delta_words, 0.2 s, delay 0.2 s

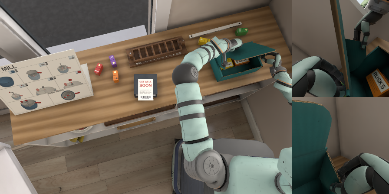R 593 1046 478, -53 61 60, 68 -12 72, 4, tips 14 30 104, 18 49 106, 4 45 104. L 444 1023 503, 30 94 16, -83 34 -44, 0, tips 13 -33 103, 18 -46 104, 3 -46 104. Base. Camera 1172, 0 97 24, 100 0 0

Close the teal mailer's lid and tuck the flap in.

R right 4 up 4 near 13 tipright 1 open 20t499490500i500510500m500512501 L down 1 near 2 tipaway 0t500500500i500500500m500499500 B500500500
